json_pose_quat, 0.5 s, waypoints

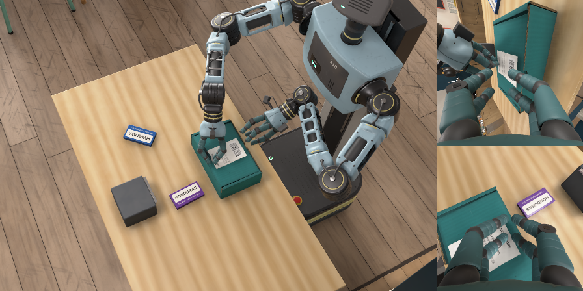R 563 68 102, 27 55 -79, 89 -46 -1, 4, tips 19 -10 131, 19 10 131, -19 10 131, -19 -11 132. L 413 59 117, 85 -1 -53, -53 1 -85, 24, tips 18 4 131, 19 -36 132, -19 -36 131, -19 4 131. Base. Camera 947 764 1567, -25 -43 -87, -89 45 4
{"right": {"position": [0.563, 0.068, 0.102], "rotation": [0.173, -0.807, -0.492, -0.276], "gripper": 0.004, "thumb": [0.019, -0.010, 0.131], "index": [0.019, 0.010, 0.131], "middle": [-0.019, 0.010, 0.131], "ring": [-0.019, -0.011, 0.132]}, "left": {"position": [0.413, 0.059, 0.117], "rotation": [0.342, -0.614, 0.621, -0.346], "gripper": 0.024, "thumb": [0.018, 0.004, 0.131], "index": [0.019, -0.036, 0.132], "middle": [-0.019, -0.036, 0.131], "ring": [-0.019, 0.004, 0.131]}, "base": [0.000, 0.000, 0.000]}

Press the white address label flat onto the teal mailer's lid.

{"right": {"position": [0.551, 0.069, 0.112], "rotation": [0.149, -0.843, -0.422, -0.298], "gripper": 0.030, "thumb": [0.019, -0.023, 0.131], "index": [0.019, 0.023, 0.131], "middle": [-0.019, 0.031, 0.131], "ring": [-0.019, -0.024, 0.131]}, "left": {"position": [0.429, 0.095, 0.134], "rotation": [0.281, -0.645, 0.653, -0.282], "thumb": [0.018, 0.004, 0.130], "index": [0.019, -0.037, 0.132], "middle": [-0.019, -0.037, 0.131], "ring": [-0.019, 0.003, 0.131]}, "base": [0.000, 0.000, 0.001]}
